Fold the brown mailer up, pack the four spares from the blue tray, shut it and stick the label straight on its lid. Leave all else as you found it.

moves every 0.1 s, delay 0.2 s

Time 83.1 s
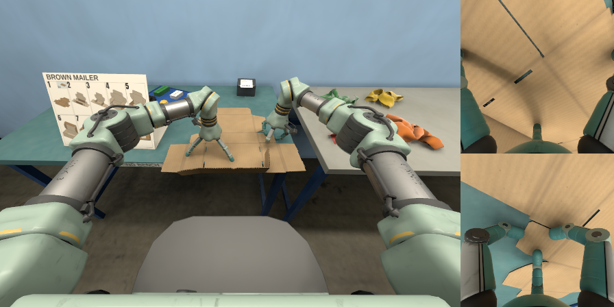C547 R549623387484599500401484500045t500468632i525515632m475515632e584562322 L483625371500600499515501599142t500609627i596445628m405445629e430561325 E500547

R496484500499499519500t500503500
R494478500500500521500t500504499
R492471500500500523500t500506499
R489468499500500524500t500507498
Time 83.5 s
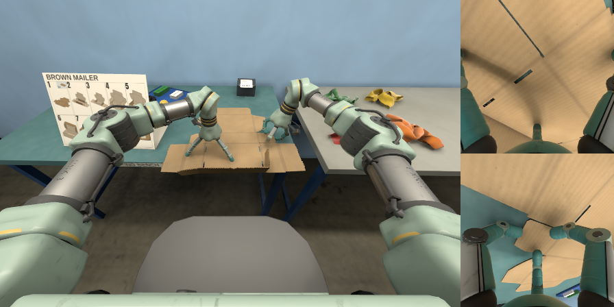C547 R549620387467594500406467500047t500465634i526515632m474515633e588563320 L482625371500600499515501599142t500609627i596445628m405445628e430561325 E500547

R484467499500499524500t500509498
R479468499500499523500t500509497
R472473499500499519500t500509498
R466479499500499514500
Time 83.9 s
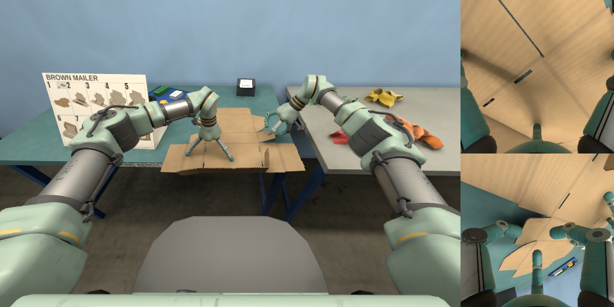C547 R546610387446584500416446501045t500468632i526515632m474515633e592563319 L482625371500600499515501599142t500609627i596445628m405445629e429561325 E500547

R461487499500499505500t500501503
R457495499500500497500t500497504
R453503499500500488500t500495505
R452509500500500483500t500495503 Lm510506509
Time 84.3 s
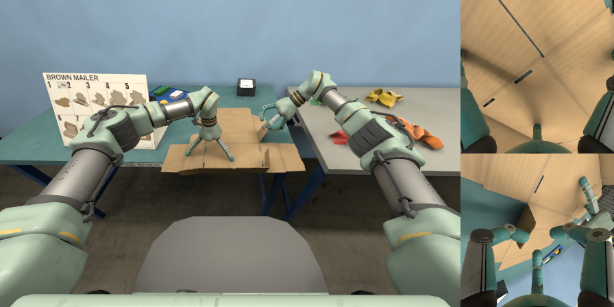C547 R537603387435576500424435500039t500478629i526515632m474515633e589564320 L482625371500600499515501599142t500609627i596445628m405445628e430561325 E500547

R452514500500500480500t500496502
R455520500500500478500t500496501
R461526500500500477500t500497501
R467530500501500478500t500498500
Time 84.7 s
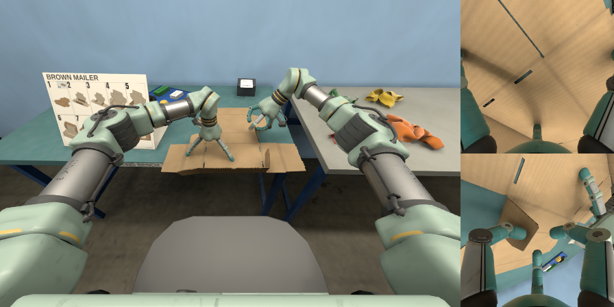C547 R523607387449586500414449500043t500471633i526515632m474515633e578561323 L483625371500600500515501599142t500609627i595445628m404445628e430561325 E500547

R476531499501500480500 Lm512506510
R483529499501500484500 Li488507510
R490522499500500488500
R495512500500500492500t500500499 Lm512507510
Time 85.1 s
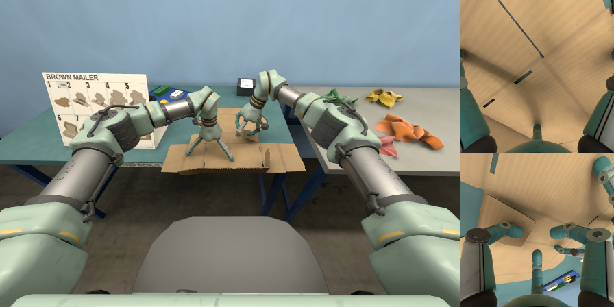C547 R514616387471596500404471500045t500469634i526515632m474515633e564560326 L483625371500600500516501599142t500609627i595444629m404445628e431561325 E500547

R501494500
R506478500
R516461500500500498500t500501500e510478501
R526450500500500496500e515473499
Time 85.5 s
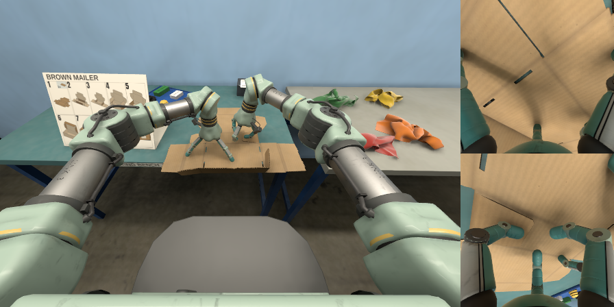C547 R513619387479598500402479500045t500469632i526515632m474515633e560559326 L483625371500600499515501599142t500609627i596445628m404445628e430561325 E500547

R536448499500500495500e519467498 Lm512507510
R540451500500500494500e518467497 Li488508511
R532465499
R519479500
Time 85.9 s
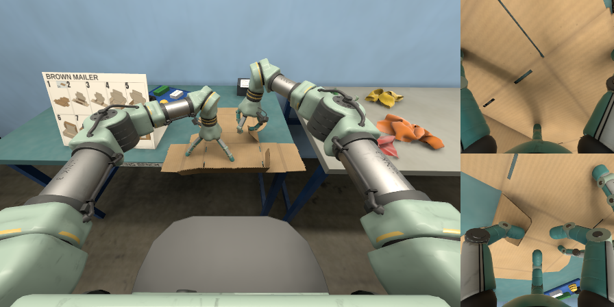C547 R521604387483599500401483500045t500470632i526515632m474515633e566549326 L483625371500600499515501599142t500609627i596444628m404445628e430561325 E500547

hold
hold
Li486508511
hold
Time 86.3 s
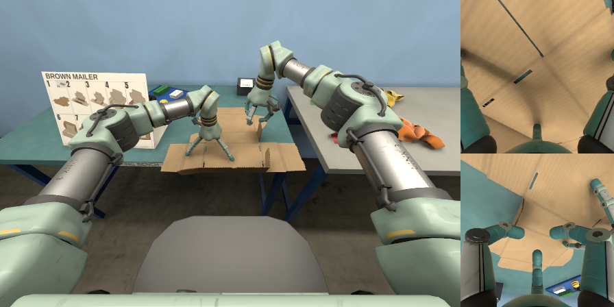C547 R527597387486599500401486500044t500470632i526515632m474515633e568545325 L483624371500600499515500599142t500609627i597445628m405444628e430561325 E500547

Li486508512
R502500498
R520502492500500502500
R541505483500500505500
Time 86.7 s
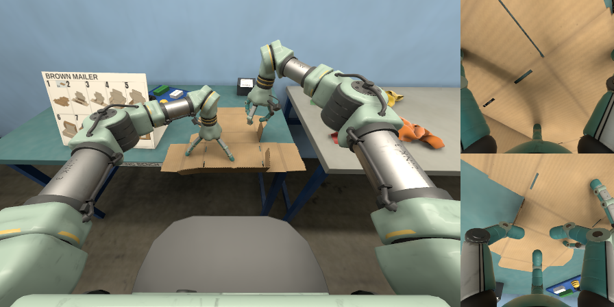C547 R527597387486599500401486500044t500470632i526515632m474515633e568545325 L483624371500600499515501599142t500609627i596445628m404445628e430561325 E500547

R557507471499500508500
R563508461499500510500 Li486508512
R560510452499500510500
R556510446500500510500 Li485508512
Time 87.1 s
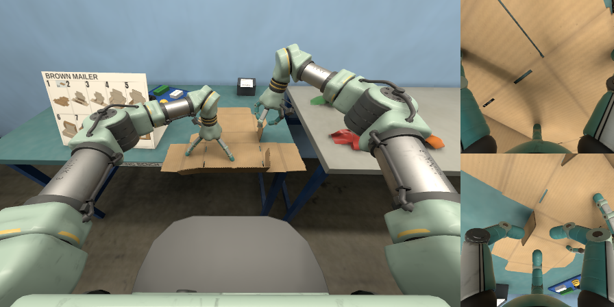C547 R541599380480598500402480500044t500470632i526515632m474515633e589548320 L483624371500600499515500599142t500609627i596445628m405444628e430561325 E500547

R552511442499499510500
R550510441499499510500
R548512442499499509500
R546514445499500509500
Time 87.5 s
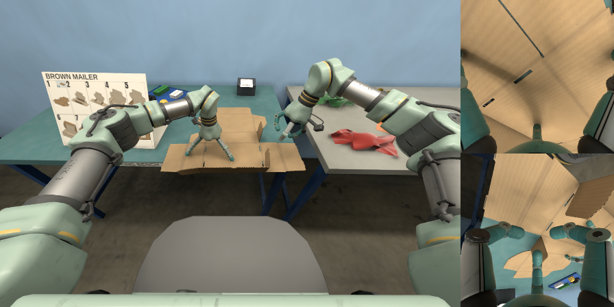C547 R558602363469595500405469499044t500470632i526515632m474515633e615555305 L483624371500600499515501599142t500609627i596445628m405445628e430561325 E500547

R539521452499500507500
R531528463499500506500 Lm511508510
R519532476 Li485508512
R510533487500499503500
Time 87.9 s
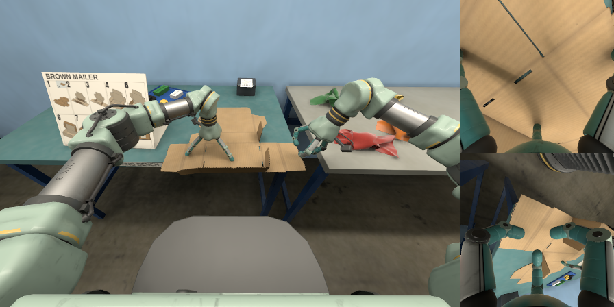C547 R571608347461592500408461499044t500470632i526515632m474515633e630561288 L482624371500600499515501599142t500609627i596445628m404445628e430561325 E500547

R504533494500500506500
R502533497500500511500
R498529499499500514500 Li484509512
R494522500500500514500
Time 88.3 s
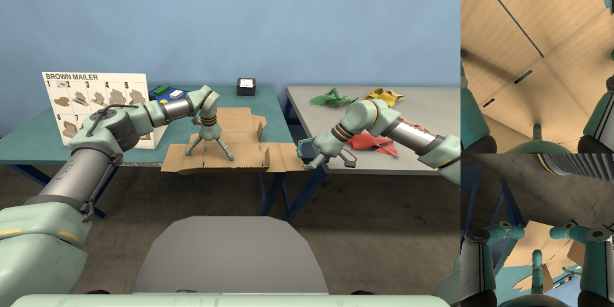C547 R574618344455590500410455499044t500470632i526515632m474515633e633566283 L482624371500600499516501599142t500609627i596444628m404445628e430561325 E500547

R486513500500500512500
R478505500500500509500 Lm512507510
R478492500500500507500
R481479500500500505500
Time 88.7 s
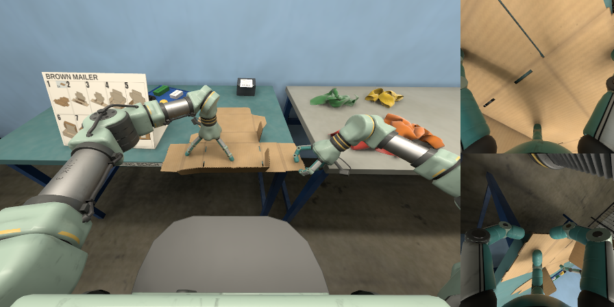C547 R570624344444583499417444499044t500470632i526515632m474515633e633572281 L482624371500600499516501599142t500609627i595445629m404445628e430561325 E500547

R484465500500500504500
R482455500500500503500 Li485509511
R473447500
R462444500 Li486509511m513507510
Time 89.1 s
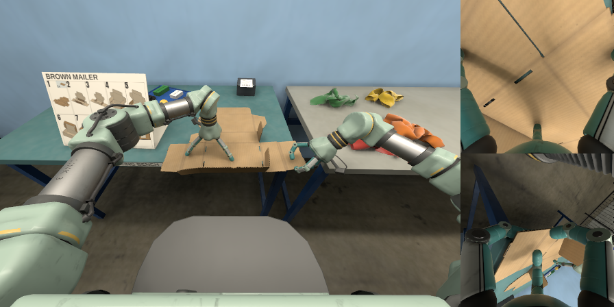C547 R565615344440580500420440499045t500469632i526515632m474515633e633570282 L482624371500600499516501599142t500609627i595445629m404445628e430561325 E500547

R454445500500500497500t500501500 Li486508511
R451450500500500491500
R446458499500500485500
R441466499500500481500t500502500 Lm512506510
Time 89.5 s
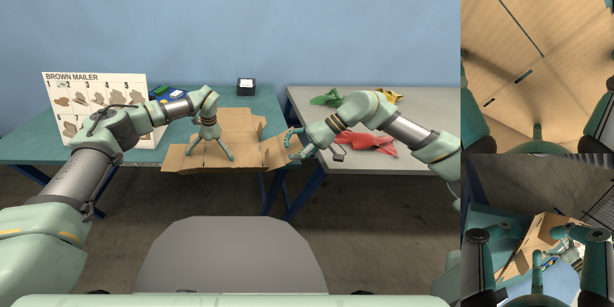C547 R553599344441581500419441499045t500469633i526515632m474515633e628564290 L482624371500600499515501599142t500609627i595445629m405445629e430561325 E500547

R437476499500500479500
R437485499500500478500
R450491499501500483500
R466494500501500488500
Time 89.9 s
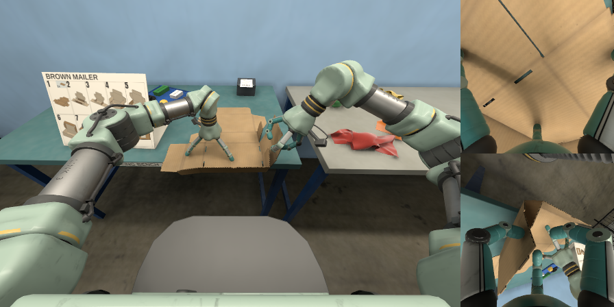C547 R535590344459591499409459499044t500470633i526515632m474515633e614555306 L482624371500600499515501599142t500609627i595445629m404445628e430561325 E500547

R484489500501500492500
R498481500500500494500
R512471500500500494500
R522465500500500494500 Lt500497504
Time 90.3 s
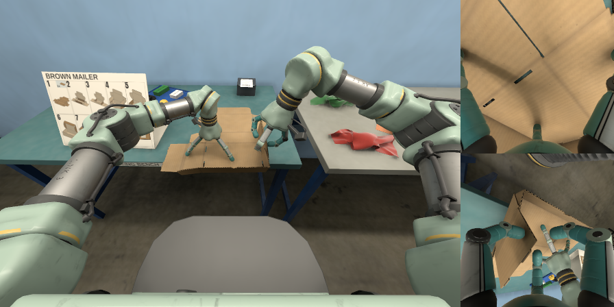C547 R528587343470596500405470499044t500470633i526515632m474515633e605548312 L483624371500600499515501599142t500609627i595445629m404445628e430561325 E500547

R521470500
R514481501
Lt500496503i486508511
Rt500499500 Lm513507511
